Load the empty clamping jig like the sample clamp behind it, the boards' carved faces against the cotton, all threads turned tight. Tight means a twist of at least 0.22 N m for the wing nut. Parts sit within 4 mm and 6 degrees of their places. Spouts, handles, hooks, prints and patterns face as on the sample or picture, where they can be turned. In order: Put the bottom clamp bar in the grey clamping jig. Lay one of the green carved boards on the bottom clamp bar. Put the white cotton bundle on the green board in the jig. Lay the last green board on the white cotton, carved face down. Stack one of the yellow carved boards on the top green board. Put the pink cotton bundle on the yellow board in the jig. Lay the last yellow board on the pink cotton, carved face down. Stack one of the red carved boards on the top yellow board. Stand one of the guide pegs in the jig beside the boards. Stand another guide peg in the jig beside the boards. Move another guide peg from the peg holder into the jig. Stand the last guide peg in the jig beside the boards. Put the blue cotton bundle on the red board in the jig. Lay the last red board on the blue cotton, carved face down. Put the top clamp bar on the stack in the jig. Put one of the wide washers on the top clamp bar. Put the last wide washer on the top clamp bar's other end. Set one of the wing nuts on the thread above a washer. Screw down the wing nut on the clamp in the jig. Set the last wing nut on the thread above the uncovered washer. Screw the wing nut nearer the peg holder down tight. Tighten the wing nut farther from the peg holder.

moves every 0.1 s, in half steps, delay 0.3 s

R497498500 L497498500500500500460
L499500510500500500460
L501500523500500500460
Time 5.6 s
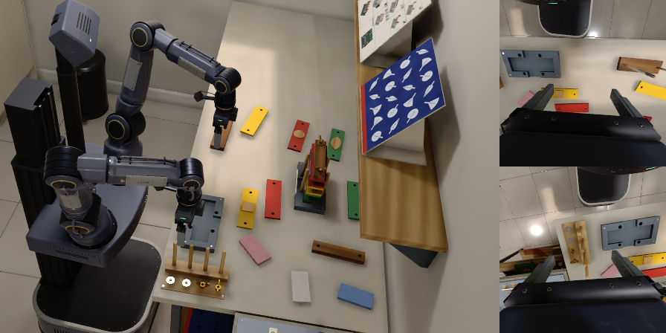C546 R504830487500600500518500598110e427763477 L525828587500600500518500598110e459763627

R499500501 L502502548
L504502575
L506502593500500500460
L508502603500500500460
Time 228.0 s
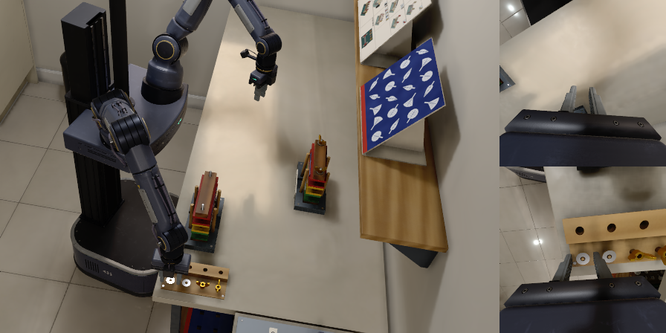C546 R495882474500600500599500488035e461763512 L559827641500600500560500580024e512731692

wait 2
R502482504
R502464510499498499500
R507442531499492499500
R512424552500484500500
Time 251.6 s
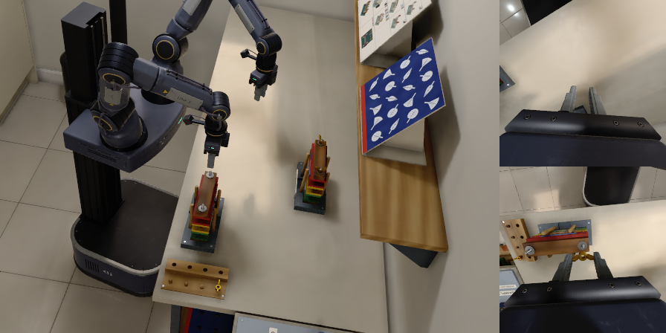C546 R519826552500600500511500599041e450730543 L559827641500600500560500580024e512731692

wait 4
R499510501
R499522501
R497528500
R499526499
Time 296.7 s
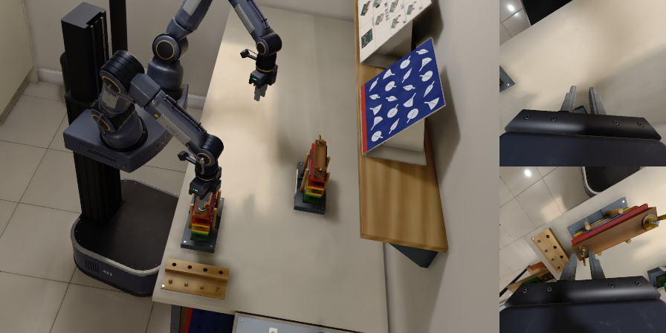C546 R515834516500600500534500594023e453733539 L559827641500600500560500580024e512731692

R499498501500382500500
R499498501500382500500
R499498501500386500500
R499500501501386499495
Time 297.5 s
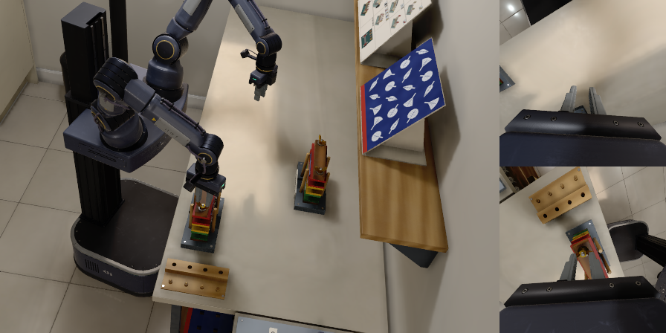C546 R515834516500600501404500526023e449736533 L559827641500600500560500580024e512731692

R497500500500382500500
R499502501500392500500
R499512501500444500500
R499520501500502500500e504512487
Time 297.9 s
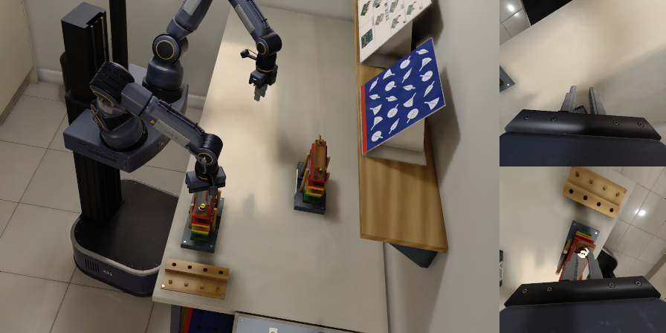C546 R515834516500600500415500447018e448738531 L559827641500600500560500580024e512731692

R497516503500520500500
hold
hold
hold
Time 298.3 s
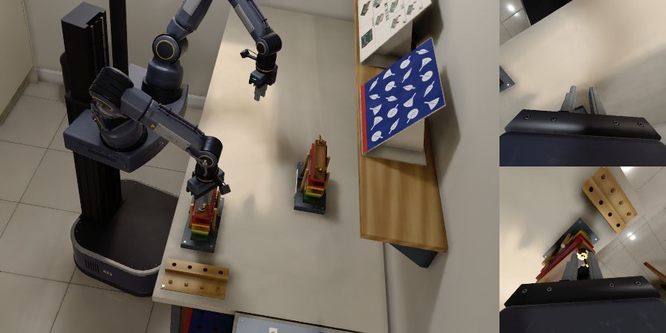C546 R515837516500600500426500432018e448740528 L559827641500600500560500580024e512732692

R500498500500546500500
R500498500500592500500
R499498501500614500500
R499498501500616500497
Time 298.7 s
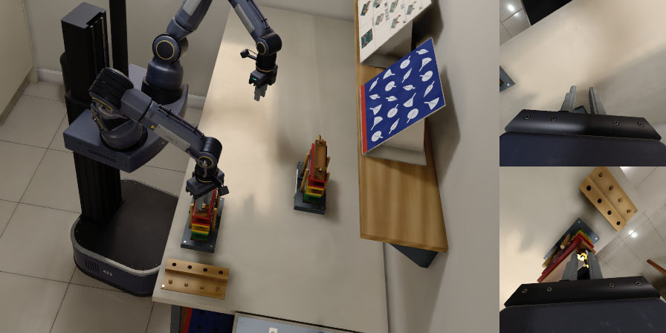C546 R515837516500600500419500442019e448740529 L559827641500600500560500580024e512732692

R499498501500616500509
R499498501500618500500
R499498501500618500500
R499498501500616500500
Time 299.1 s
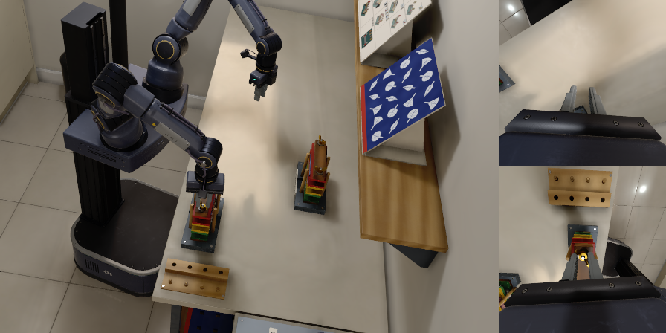C546 R515837516500600500402500518019e450737532 L559827641500600500560500580024e512732692

R499500501499618501500
R499500501499616501500
R499498501500614500500
R499498501500616500500
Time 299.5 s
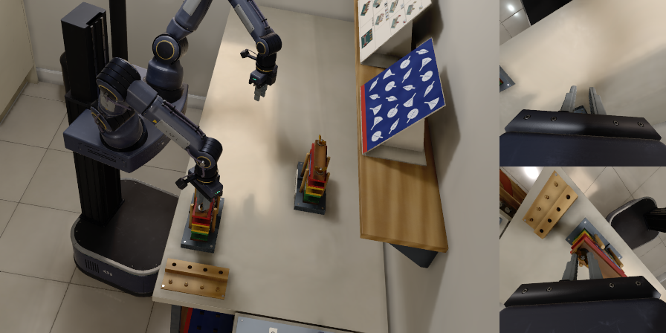C546 R515837516500600500449500586018e452736535 L559827641500600500560500580024e512732692

R499498501500616500500
R499498501500616500500
R499498501500618500500
R499498501500602500505
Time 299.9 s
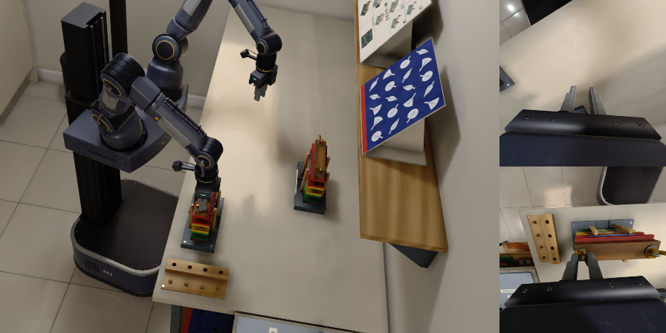C546 R515837516500600500527500596018e454734538 L559827641500600500560500580024e512732692

R499498501500524500500
R499494501499448499500
R499486501499426499500
R497482500500438500500
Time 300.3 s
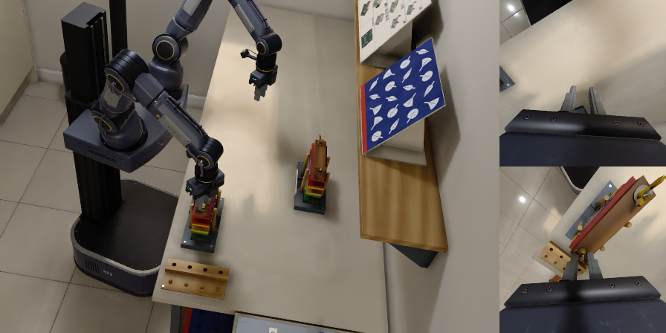C546 R515837516500600500577500564018e456733541 L559827641500600500560500580024e512732692

R497484500500424500500
R499490501500402500500
R499496501500386500500
R499498501500384500500
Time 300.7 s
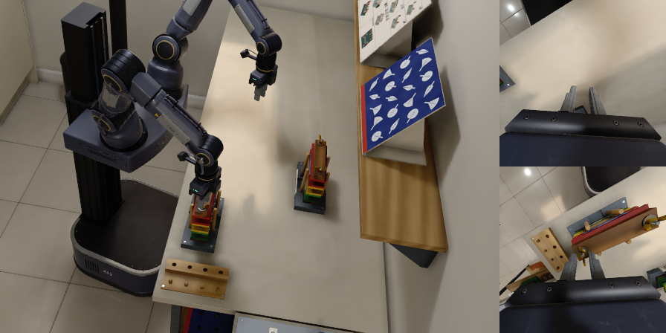C546 R515835516500600500534500594023e453733539 L559827641500600500560500580024e512732692

R497498500500384500500
R499498501500384500500e489510479
R499500501500382500500
R499500501500384500495
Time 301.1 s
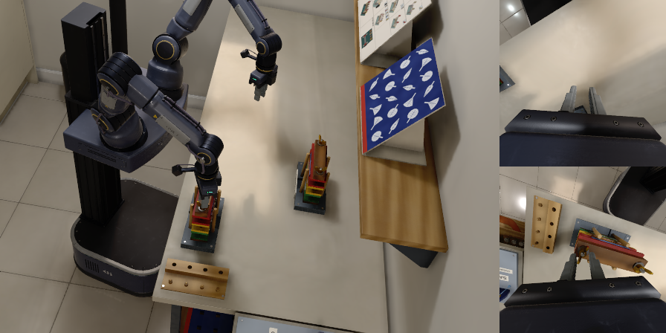C546 R515834516500600500455500589023e451734537 L559827641500600500560500580024e512732692

R499498501500384500500
R499498501499382499500
R497498500501386499500
R497500500500386500500
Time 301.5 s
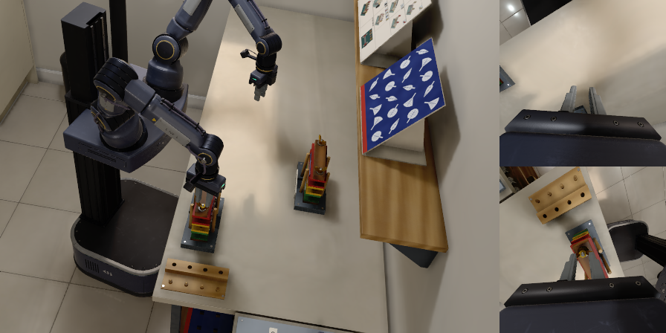C546 R515834516499600500403499525023e449736533 L559827641500600500560500580024e512731692

R499500501500382500500
R499500501500394500500
R499510501500446500500
R499520501500508500500
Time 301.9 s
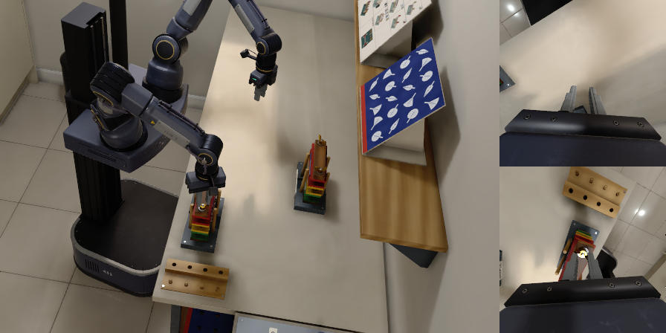C546 R515834516500600500416500446018e448738530 L559827641500600500560500580024e512731692

R499518501500564500500
R499506501500598500500
R499498501499612499500
R499498501499616499500
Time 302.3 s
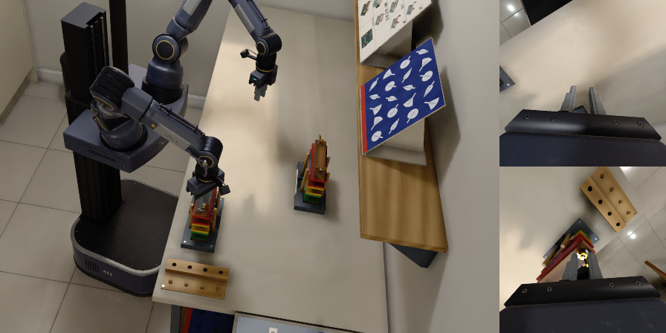C546 R515837516499600500419500442018e449739529 L559827641500600500560500580024e512731692

R499498501500618500500
R499498501500616500500
R499498501500614500500
R499498501500614500500
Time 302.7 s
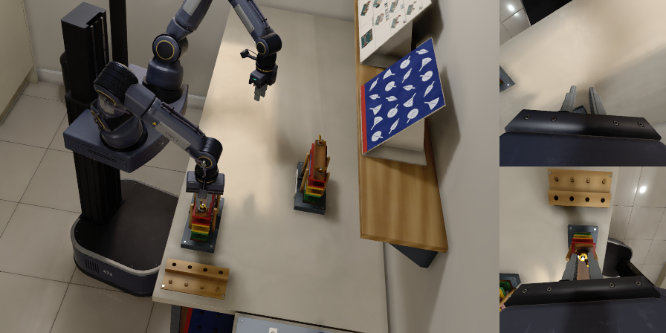C546 R515837516500600500402500520019e451737533 L559827641500600500560500580024e512731692

R499498501500618500500
R499498501500618500500
R499498501500614500500
R499498501500618500500
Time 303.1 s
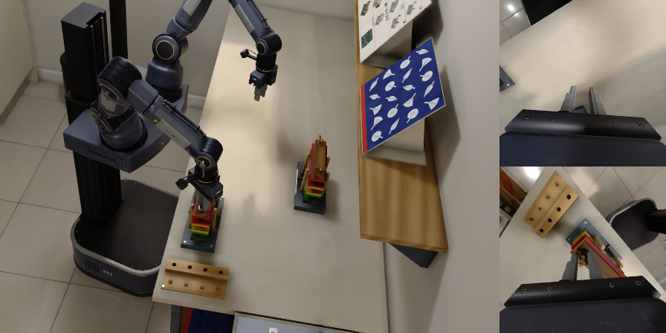C546 R515838516500600500449500586019e453735536 L559827641500600500560500580024e512731692

R499498501500616500500
R499500501500616500500
R499500501500618500500
R499498501500604500504e509498508
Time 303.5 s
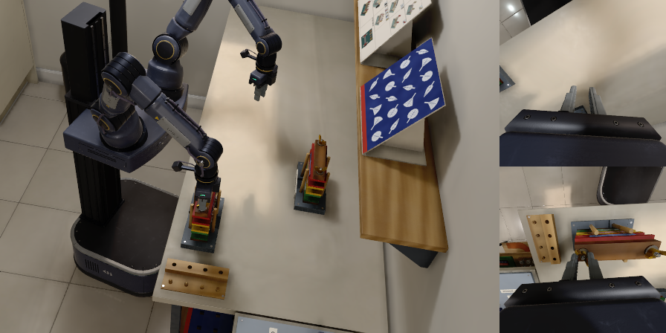C546 R515838516500600500527500596019e455734539 L559827641500600500560500580024e512731692

R499496501500528500500
R499494501500446500500
R499488501500424500500
R499482501500436500500
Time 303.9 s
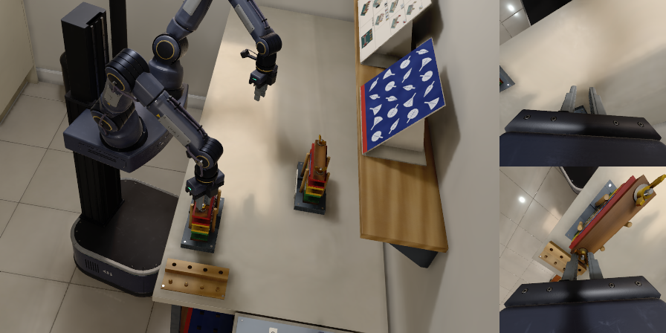C546 R515837516500600500577500564018e456733541 L559827641500600500560500580024e512731692

R497484500500426500500
R497490500500402500500
R497496500500386500500
R499498501500382500500
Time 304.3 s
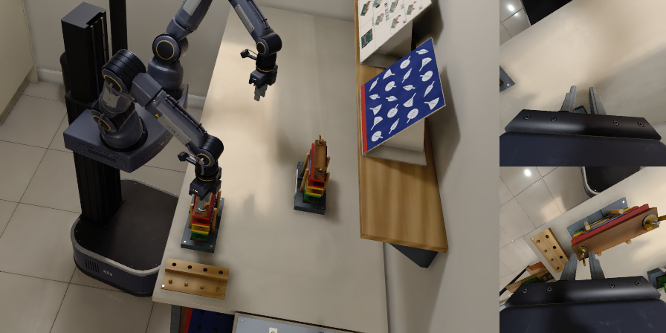C546 R515835516500600500534500594023e454733539 L559827641500600500560500580024e512731692

R499498501500382500500
R499498501500384500500
R499498501501384499500
R499500501501382499496
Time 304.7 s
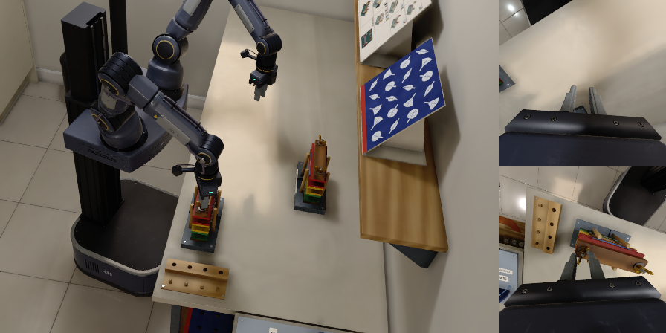C546 R515834516499600500454500589023e452734537 L559827641500600500560500580024e512731692

R497500500499384499500
R499498501499384499500
R499498501500384500500
R499498501500384500500
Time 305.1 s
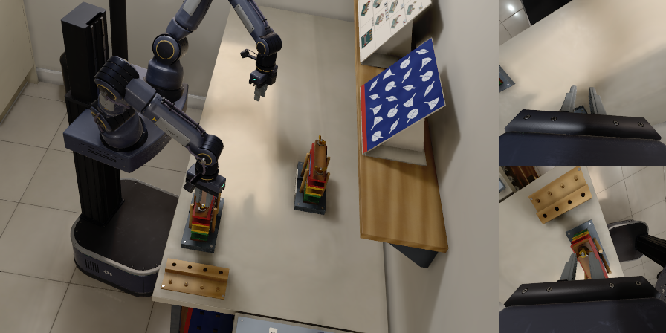C546 R515834516500600500403500526022e450736534 L559827641500600500560500580024e512731692

R499500501500382500500
R499500501500392500500
R499510501500446500500
R499520501500500500500
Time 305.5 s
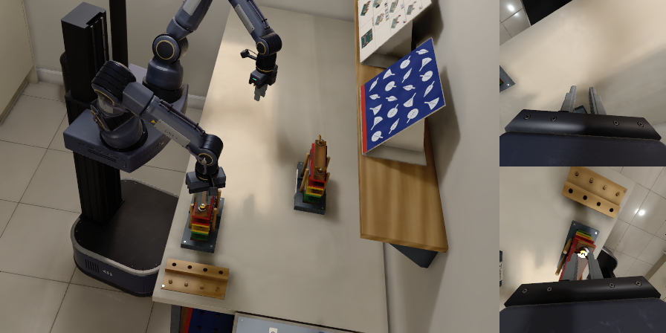C546 R515834516500600500416500446019e448737531 L559827641500600500560500580024e512731692

R497518503500518500500
hold
hold
hold
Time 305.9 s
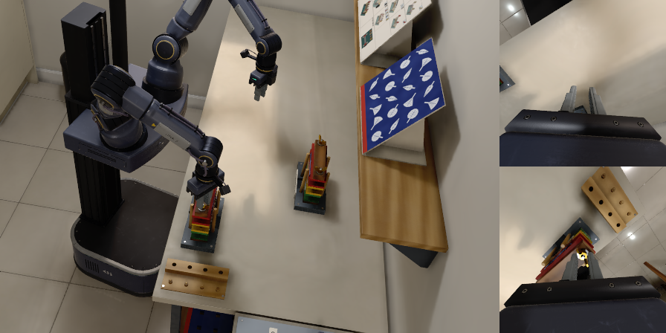C546 R515838516499600500427500432019e449739530 L559827641500600500560500580024e512731692

R499498501500548500500
R500498500500594500500
R499498501500616500500
R499498501499614499497e506494508
R499498501499618499496
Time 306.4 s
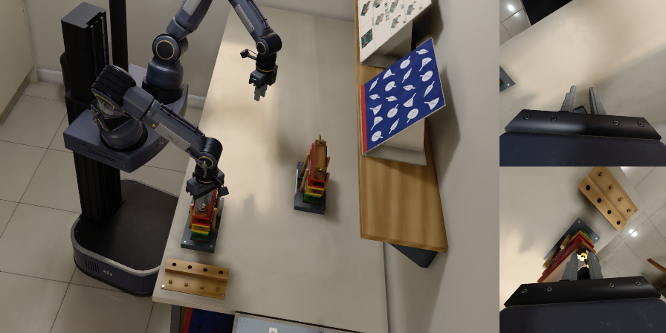C546 R515838516499600500413500450019e450738531 L559827641500600500560500580024e512731692

R499498501500616500509
R499498501500618500500
R499498501500618500500
R499498501500616500500
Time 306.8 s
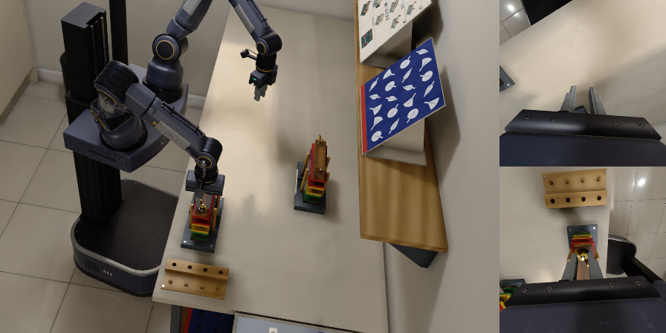C546 R515838516500600500404500529015e451736533 L559827641500600500560500580024e512731692

R499498501500618500500
R499498501500616500500
R499500501500616500500
R499500501500616500500
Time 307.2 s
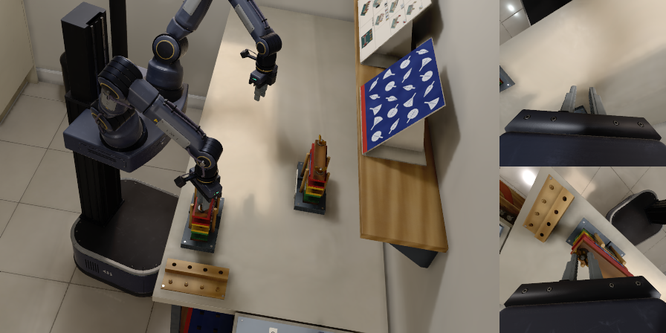C546 R515838516500600500457500590018e453735536 L559827641500600500560500580024e512731692

R499498501500618500500
R499498501500618500500
R499498501500600500505
R499496501500524500500
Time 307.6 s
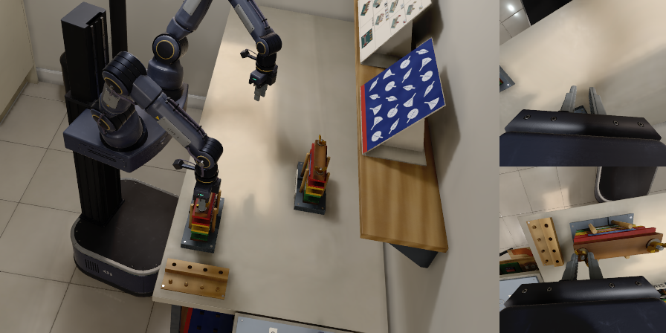C546 R515838516500600500538500593018e456733540 L559827641500600500560500580024e512731692

R499494501500448500500
R497486500500426500500
R497482500500436500500
R499484501500426500500
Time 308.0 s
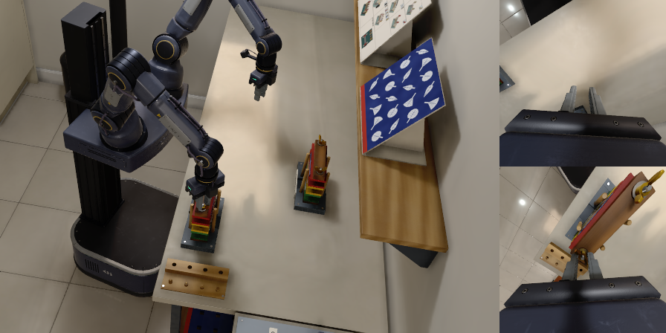C546 R515838516500600500572500569023e456733541 L559827641500600500560500580024e512731692

R499492501500400500500
R499496501500386500500
R497498500500382500500
R497498500500382500500
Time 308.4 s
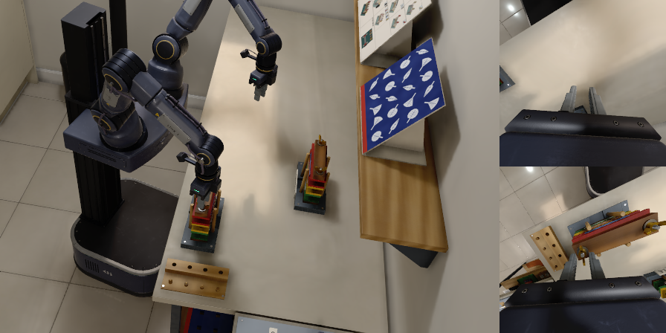C546 R515835516500600500526500597023e454733539 L559827641500600500560500580024e512731692

R499498501500382500500
R499498501500382500500
R499500501501382499495
R499500501501384499500
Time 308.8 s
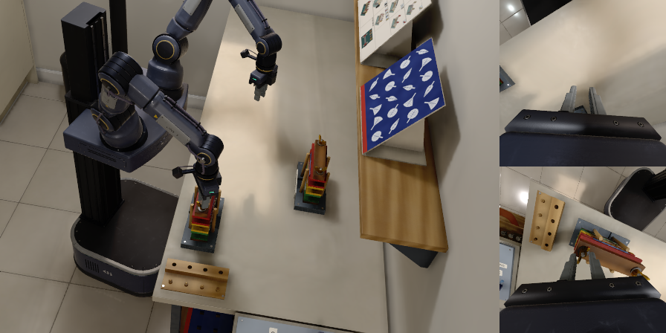C546 R515834516500600500446500584023e452734537 L559827641500600500560500580024e512731692

R499500501500382500500
R499498501499384499500
R499498501500382500500
R497498500500384500500
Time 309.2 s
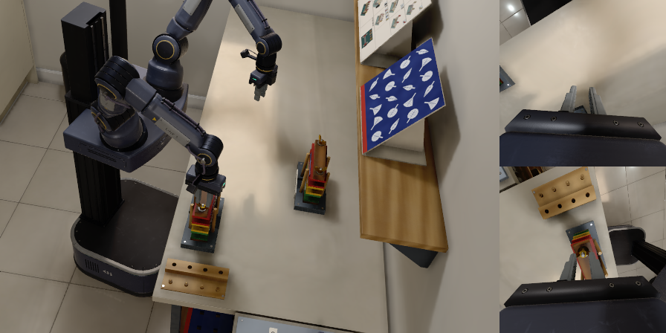C546 R515835516500600501401500516023e450736534 L559827641500600500560500580024e512731692

R499500501500394500500
R499510501500444500500
R497520503500508500500
R497518503500564500500
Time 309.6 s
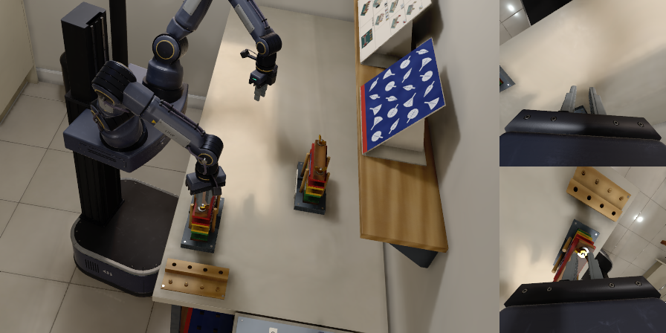C546 R515835516500600500421500438018e448737531 L559827641500600500560500580024e512731692

R499508501499598499500
R499500501499614499500
R499498501500618500497
R499498501500616500496e506496508
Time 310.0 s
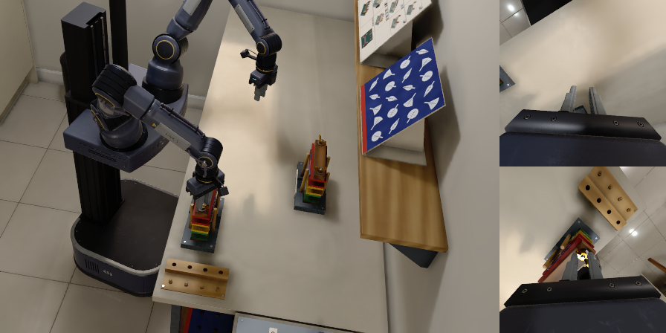C546 R515838516499600500414500449019e450738531 L559827641500600500560500580024e512731692

R499498501500616500509
R499498501500618500500
R499498501500618500500
R499498501500616500500
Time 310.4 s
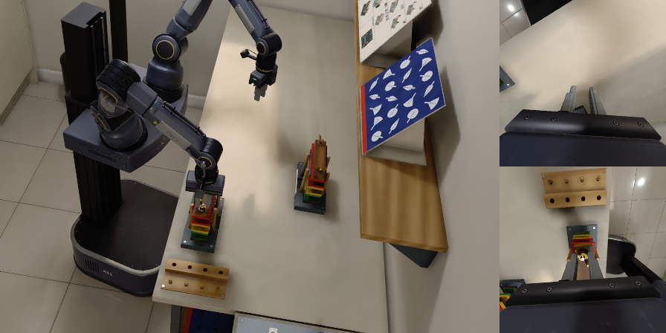C546 R515838516500600500404500528019e452736534 L559827641500600500560500580024e512731692

R499498501500618500500
R499498501500616500500
R499498501500616500500
R499498501500618500500
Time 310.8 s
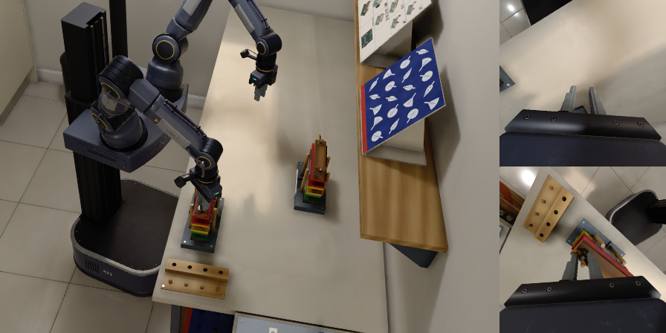C546 R515838516500600500457500590018e454735537 L559827641500600500560500580024e512731692

R499498501500618500500
R499498501500618500500
R499498501500602500505
R499496501500526500500
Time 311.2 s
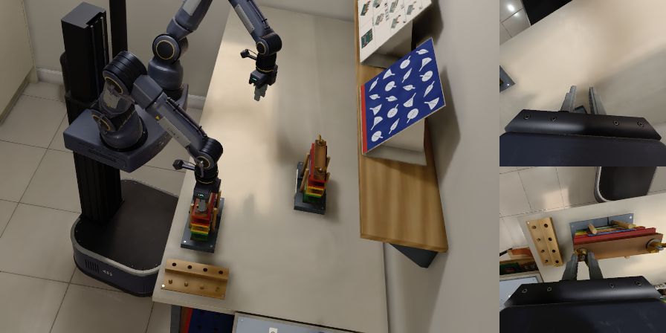C546 R515838516500600500537500593018e456733540 L559827641500600500560500580024e512731692

R499494501500446500500
R499486501500424500500
R497482500500436500500
R497484500500426500500
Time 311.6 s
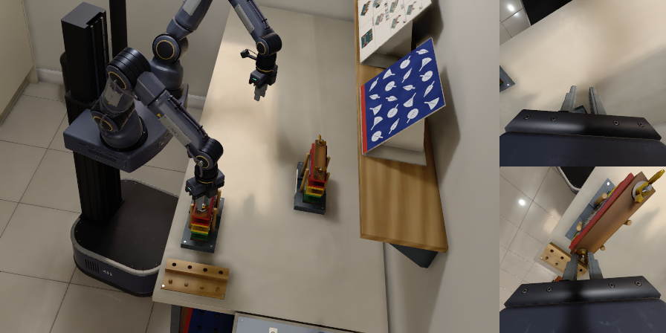C546 R515838516500600500572500569018e457733541 L559827641500600500560500580024e512731692

R497490500500402500500
R499496501500386500500
R499498501500382500500
R499500501500382500500
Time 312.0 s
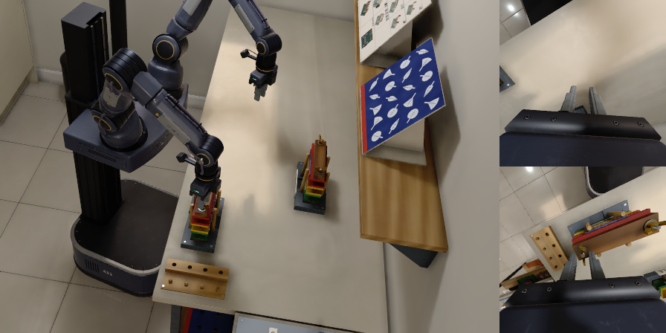C546 R515835516500600500526500597023e454733540 L559827641500600500560500580024e512731692

R499500501500382500500
R499498501500382500500
R499498501500382500495
R499498501501384499500
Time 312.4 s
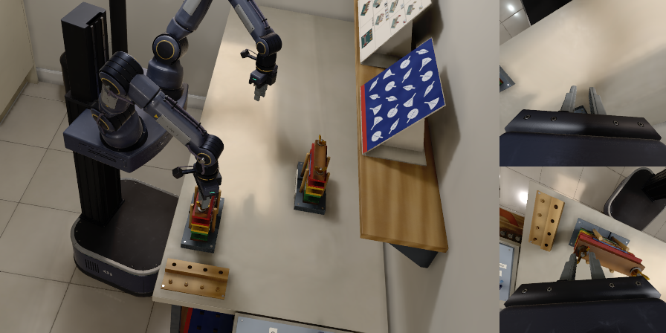C546 R515835516500600500446500584023e452734537 L559827641500600500560500580024e512731692

R497500500501384499500
R497500500499384499500
R499500501499382499500
R499498501500384500500
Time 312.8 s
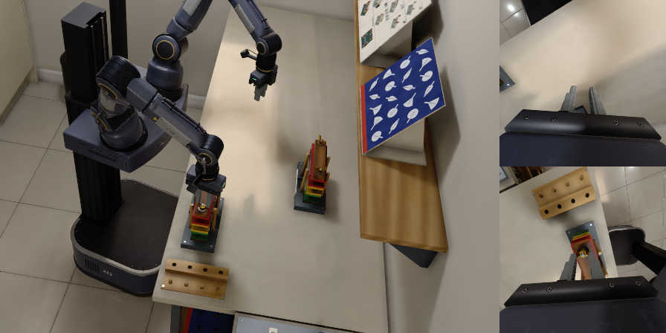C546 R515835516500600500401500516018e450736534 L559827641500600500560500580024e512731692

R499500501500392500500
R499510501500444500500
R499520501500502500500
R499518501500520500500
